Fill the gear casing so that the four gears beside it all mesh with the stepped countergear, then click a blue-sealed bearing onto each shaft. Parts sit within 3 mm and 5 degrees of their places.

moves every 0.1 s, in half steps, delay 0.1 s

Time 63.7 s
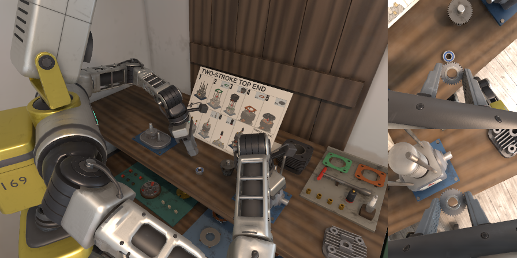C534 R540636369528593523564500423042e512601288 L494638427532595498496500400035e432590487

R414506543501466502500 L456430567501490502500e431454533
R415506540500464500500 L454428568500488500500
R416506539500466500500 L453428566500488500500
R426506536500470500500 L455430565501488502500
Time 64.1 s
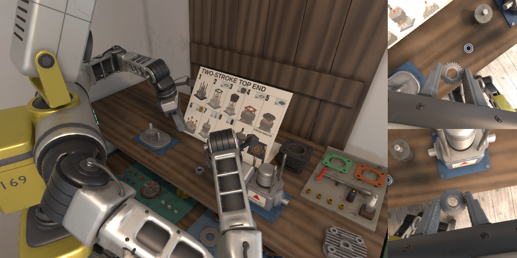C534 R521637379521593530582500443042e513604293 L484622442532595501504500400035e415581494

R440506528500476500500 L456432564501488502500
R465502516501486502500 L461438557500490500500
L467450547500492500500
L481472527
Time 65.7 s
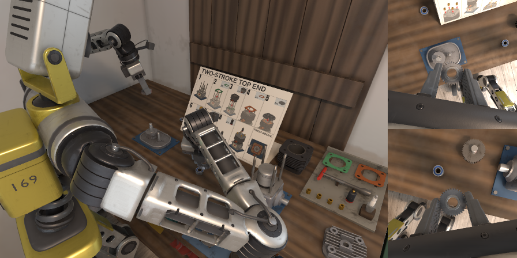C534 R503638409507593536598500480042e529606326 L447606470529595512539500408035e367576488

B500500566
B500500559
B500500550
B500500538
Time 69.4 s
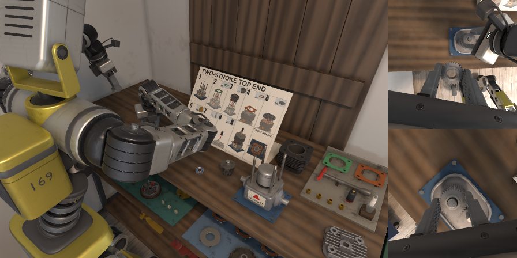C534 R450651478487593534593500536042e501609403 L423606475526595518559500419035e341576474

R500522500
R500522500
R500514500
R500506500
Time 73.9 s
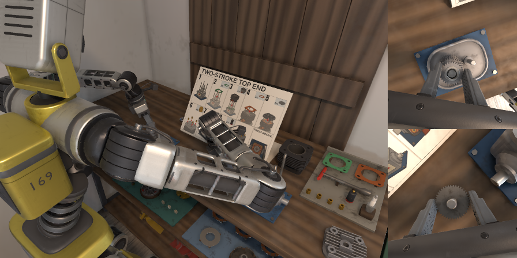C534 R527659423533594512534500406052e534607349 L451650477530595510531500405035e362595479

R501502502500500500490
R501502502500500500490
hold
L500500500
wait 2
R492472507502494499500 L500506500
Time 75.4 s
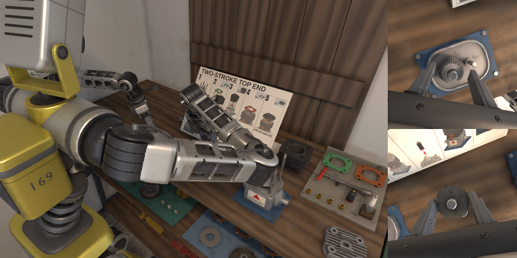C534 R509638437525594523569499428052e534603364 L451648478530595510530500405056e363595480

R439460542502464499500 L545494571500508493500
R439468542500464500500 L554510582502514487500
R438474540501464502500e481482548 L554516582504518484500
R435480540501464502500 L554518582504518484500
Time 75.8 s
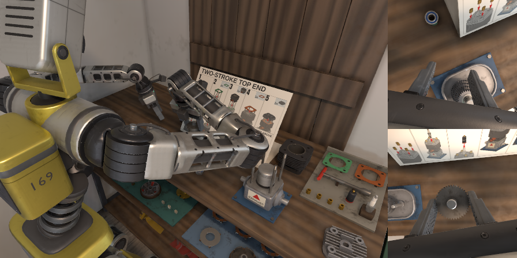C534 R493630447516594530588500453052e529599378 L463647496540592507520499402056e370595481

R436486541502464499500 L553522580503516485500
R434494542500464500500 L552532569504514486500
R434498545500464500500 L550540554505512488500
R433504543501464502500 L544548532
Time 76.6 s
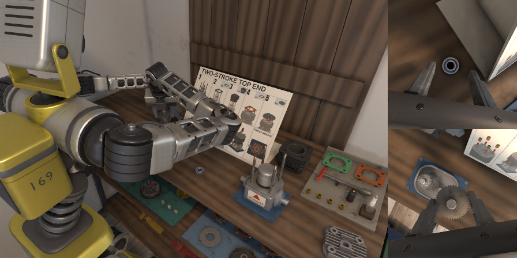C534 R464632467498594534600500507052e514598399 L479661513550587504508500400056e389602477

R458528524501478502500
R479520512500488500500
R495504503
hold
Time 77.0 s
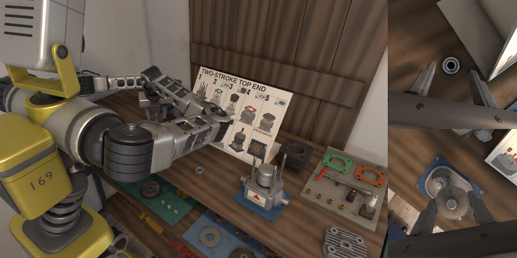C534 R458636471494594534599500517052e510599401 L479661513550587504508500400056e389602477

hold
hold
R500516500 L508510502
R500534500 L514522504
R503538501 L516528504
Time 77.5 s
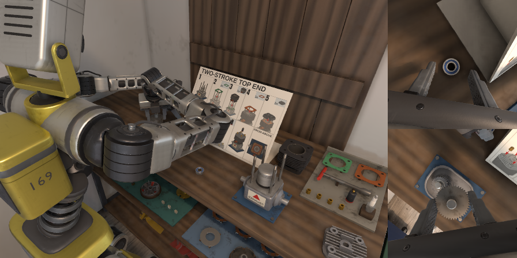C534 R458639471494594534599500517052e510600401 L481662513550587504508500400056e390603477

R502530499 L516524504500500500460
R499522498 L510514501500500500460
R500514500 L503504501500500500465
R500506500
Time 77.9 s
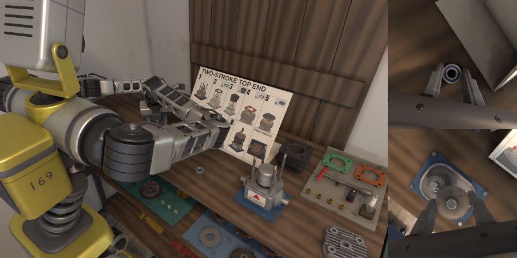C534 R458646471494594534599500517052e510604399 L483666514550587504508500400030e396605475

hold
hold
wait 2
R500518500
R500536500
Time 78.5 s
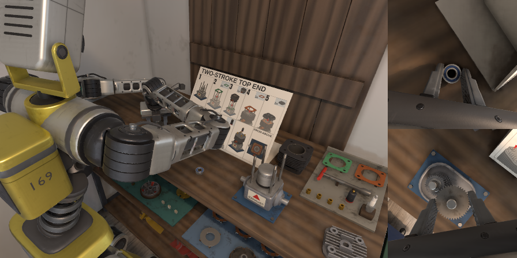C534 R458648471494594534599500517052e510605399 L483666514550587504508500400030e396605474

R500534500
R500522500
R500510500
R501502502502500499510
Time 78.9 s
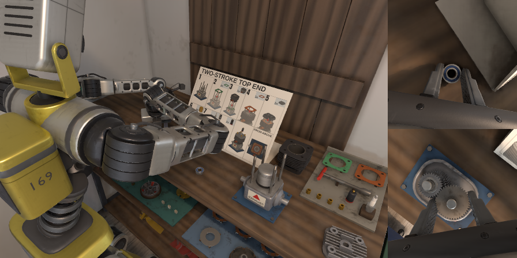C534 R458654471494594534599500517052e509607398 L483666514550587504508500400030e396605474

R500502500500500500507
R501496497500500500494 L497498499
R502464496 L490468499
R508432491500502500500 L482432497
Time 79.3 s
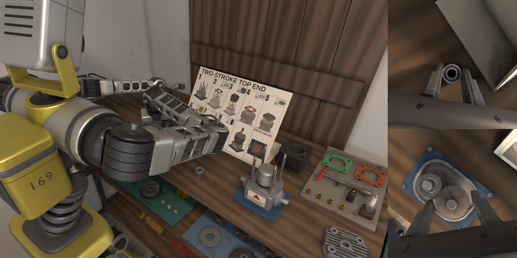C534 R459651471494594534599500517062e510606398 L482664514550587504509500400030e394604476

R530432464500512500500 L467418482
R554446437500522500500 L455426461500498500500
R563456425498526501500 L454444436
R565462421498526501500 L458460416
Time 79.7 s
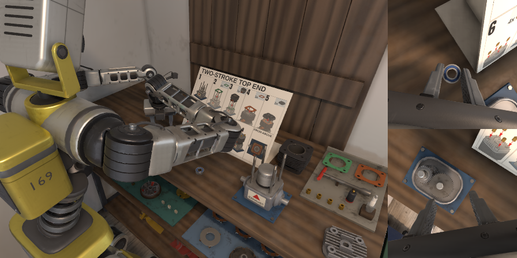C534 R467639461498593536600500506056e517602394 L475649508550587505510500400030e382598479

R568478417500526500500 L462472406500498500500
R568498414497528499500 L465478403
R568518417497530499500 L465482400e458488499
R565536421498530501500 L466486404498500501500
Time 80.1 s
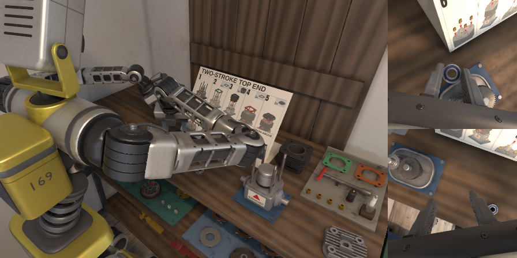C534 R481635443505594535599500485056e529601378 L466643487550586506511501401030e368596480

R563550425498528501500 L470498416498498501500
R558558429499526498500 L477510432
R552566442499524498500 L487510461
R545570458500520500500
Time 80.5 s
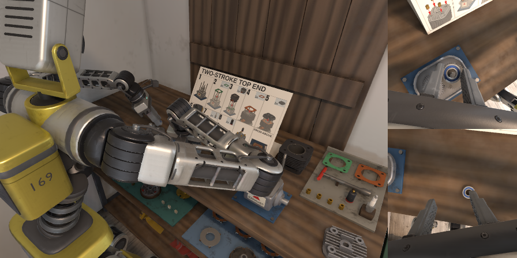C534 R496648425513594533593500462056e535605353 L460643470550587506512501401030e361596479

R532570484500512500500
R519564505
R507538508
R502510503 L502500499
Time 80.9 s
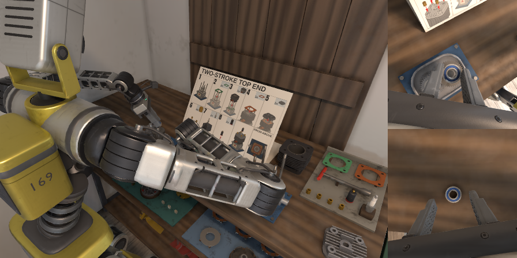C534 R501661424515594532591500458056e534609347 L460643470550587506512500401030e361596479

R500500500
L500500500
R500502500
R502512503
R504522507 L500502500
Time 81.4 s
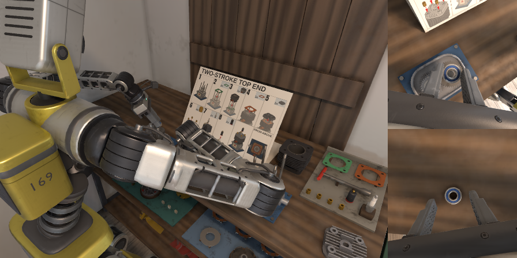C534 R501661424515594532591500458056e534609347 L460643470550587506512500401030e361596479

R505526509 L500508500
R505524509500500500460 L499516498
R503514505500500500460 L499518498
R501504502500500500460 L499516498
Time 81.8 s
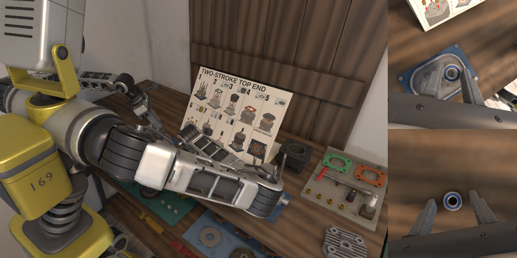C534 R502667425515594532591500458056e533611348 L460645470550587506512500401030e361597479

L502510499
hold
R500500500500500500460
R500500500500500500469
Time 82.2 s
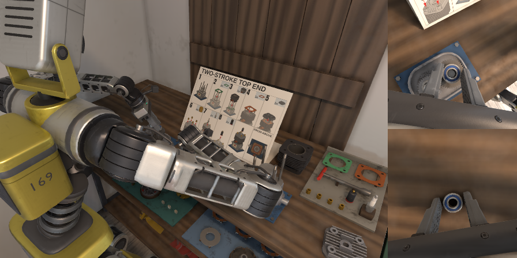C534 R502667426515594532591500458030e533611348 L460648470549587506512500401030e361598479

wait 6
L502506499
L502512499
hold
L502504499499500498510
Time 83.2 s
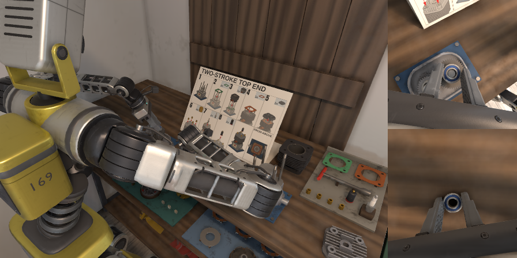C534 R502667426515594532591500458030e533611348 L460649470549587506512500401030e361598479

L502502499500500500508
hold
hold
L498498501
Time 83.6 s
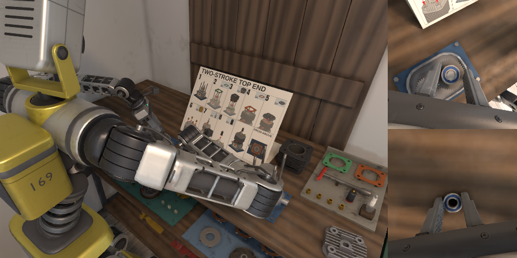C534 R502667426515594532591500458030e533611348 L460649470549587506512500401038e362599479

L503486501
L505472501
L504478500
hold
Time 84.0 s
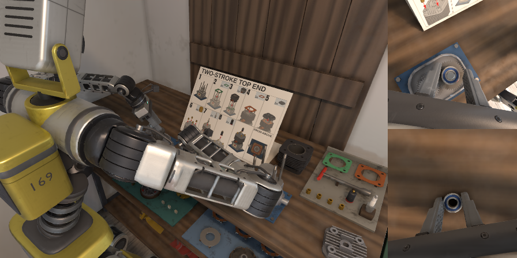C534 R502667426515594532591500458030e533611348 L461645470550587506512500401038e362597479

L500500500
L500500500500500500480
hold
hold
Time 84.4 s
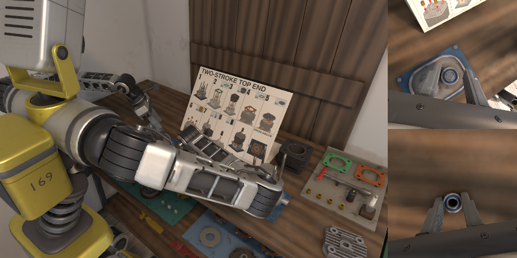C534 R502667426515594532591500458030e533611348 L461645470549587506512500401018e363597479

hold
L500502500
L501514502
L503526501
L505530501
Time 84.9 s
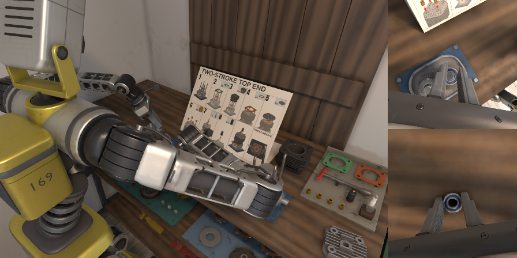C534 R502667426515594532591500458030e533611348 L461646470549587506512500401018e363598479

L504534500
L504536500
L504530500
L500510500
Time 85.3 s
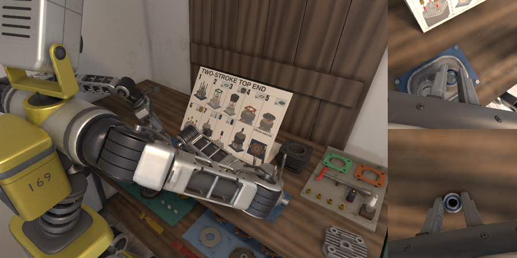C534 R501667425515594532591500458030e533611348 L461648470551586507512501401018e363599479

L496490500497500502520e499486503
L497486499498500501500
hold
hold
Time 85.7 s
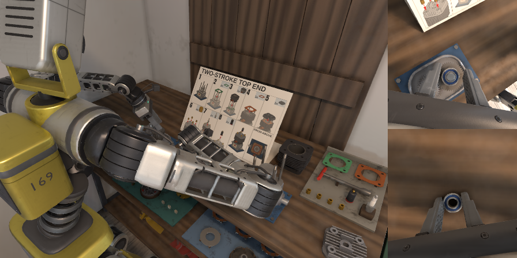C534 R502667426515594532591500458030e533611348 L461646470549587506512500401038e363597479

L498500501
L496512500
L495522499
L496516500
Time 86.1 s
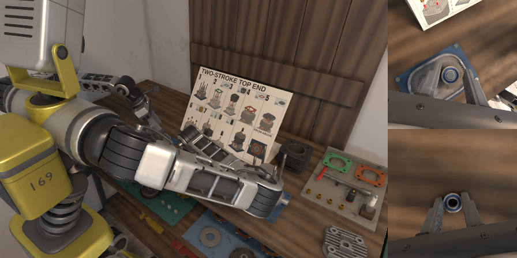C534 R502667426515594532591500458030e533611348 L460648470549587506512500401038e362598479

hold
L500500500
L500500500500500500462
hold
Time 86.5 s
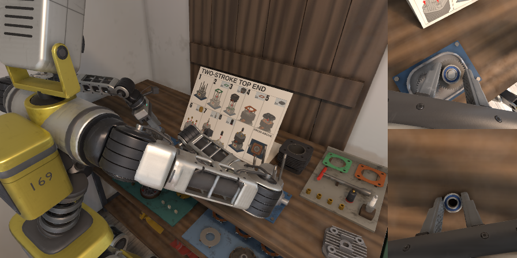C534 R502667426515594532591500458030e533611348 L460649470549587506512500401035e362598479

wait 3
L499496498
L499494498
hold
hold
L500496500
R498494501 L502500499499500498510
R490464510500496500500 L502500499500500500509
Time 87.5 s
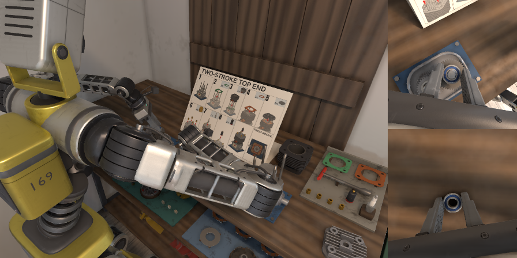C534 R502667426515594532591500458030e533611348 L460649470550587506512500401032e361598479

R478434522500492500500 L498496501500500500538
R463424535498484501500 L492478507500496500500
R450422550500478500500e496478576 L483458514498488501500
R444424555500476500500 L467468526498478504500
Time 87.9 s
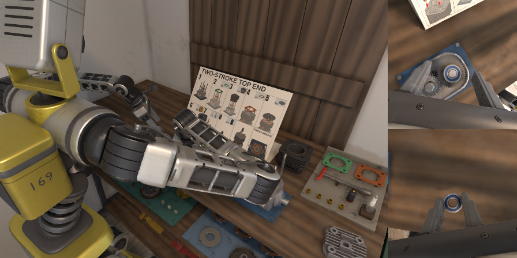C534 R494651434511594533595500468030e533607360 L458644471549587508516500401070e360596479

R442426556500476500500 L450492538496470505500
R440430560500476500500 L444500544496464505500
R435436563500474500500 L444502544496464505500
R431452568500472500500 L446502543498464504500
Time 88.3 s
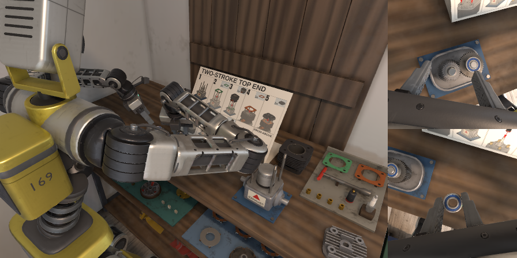C534 R482637445506594534599500485030e530603374 L448642479544589516538498407070e353594478

R426470573501472502500 L446502543498464504500
R424494576501474502500 L443502542497466506500
R424514576503474501500 L443500542497466506500e472480491
R425530574502474499500 L446500543496464505500e472480491
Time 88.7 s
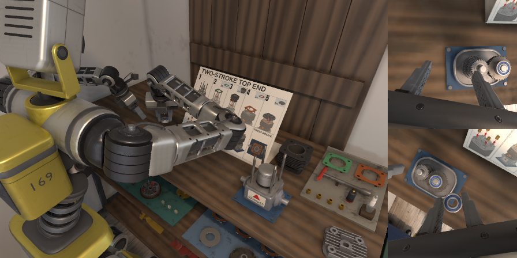C534 R466632462498594534600500506030e519599393 L436643489535590524561497421070e345592475

R429540569502476499500 L446500543496464505500e475490489
R440550560503480501500 L443502542496464505500
R455552547503484501500 L443502542496464505500
R476534523 L444500539496464505500
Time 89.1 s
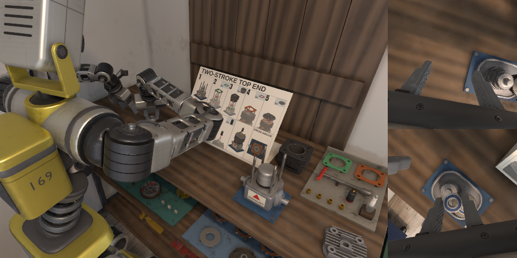C534 R452642476492594534597500523030e505600404 L424643499524592530581498441070e339589473

R494512506501498502500 L444500539497466506500
L453500534499470505500
R503502501500500500500 L462500526498476504500
L477500516498486501500
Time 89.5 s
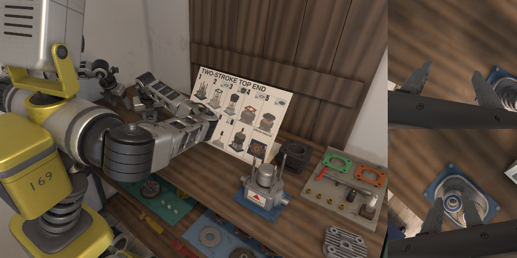C534 R450644478491594534597500525030e502602406 L412643507513594532593500465070e335588470

hold
hold
hold
R498508501
R498516501
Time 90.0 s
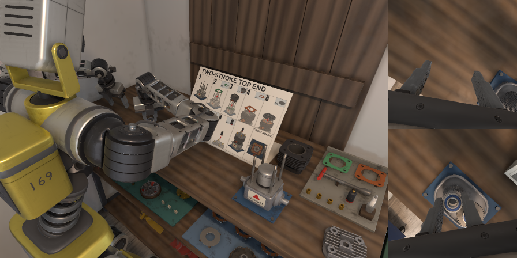C534 R450644478491594534597500525030e502602406 L411643508512594532594500467070e335588470

R498518501
R500516500
R500510500
hold
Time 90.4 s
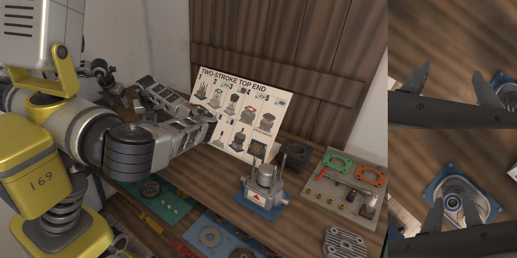C534 R450648478491594534597500525030e501604405 L411643508512594532594500466070e335588470

hold
hold
R500506500
R500512500
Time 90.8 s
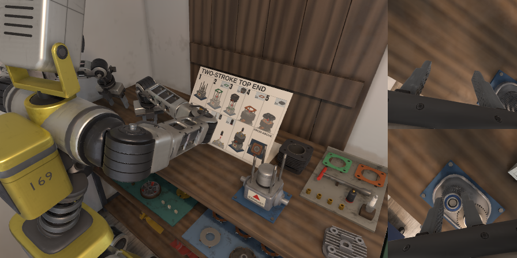C534 R450649478491594534597500525030e501604405 L411643508512594532594500466070e335588470

R500512500
R500504500500500500510
R500504500500500500508
hold
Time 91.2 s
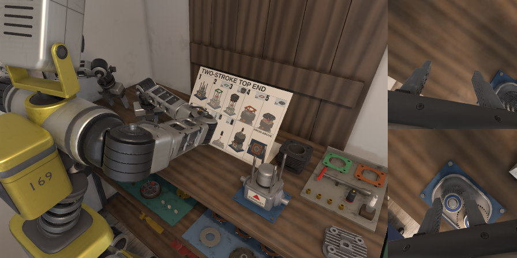C534 R449650478491594534597500525038e501605405 L411643508512594532594500466070e335588470

hold
R500498500
R499484505
R498472508
R499478505
